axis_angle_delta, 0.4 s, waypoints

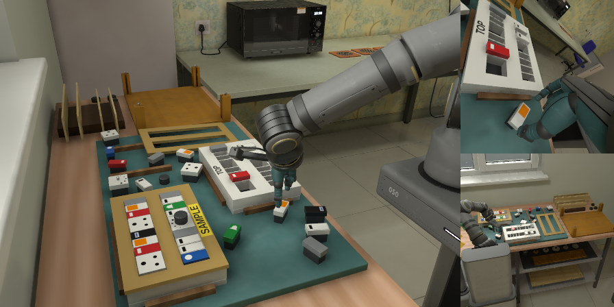R 415 -97 881, 0 0 -100, -70 -71 0, 34, tips 12 7 104, 13 71 106, 5 37 62. Base. Camera 755 488 1321, -32 -83 -46, -93 36 0

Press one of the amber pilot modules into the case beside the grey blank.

position: 0.1 -0.1 -0.1; thumb: 0.0 0.0 0.0; index: 0.0 0.0 0.0; middle: 0.0 0.0 -0.1
